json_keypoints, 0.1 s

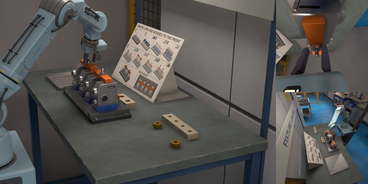R 534 415 172, -9 37 -92, -97 -25 -1, 34. Base. Camera -62 -1403 707, 40 86 -33, 91 -42 0
{"arm": {"points": [544.3, 371.0, 283.5, 560.0, 422.1, 172.6, 507.3, 408.7, 172.3]}, "base": [0.0, 0.0, 0.000]}

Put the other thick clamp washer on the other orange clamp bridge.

{"arm": {"points": [544.2, 360.1, 304.9, 565.8, 411.6, 193.7, 501.5, 395.3, 193.4]}}
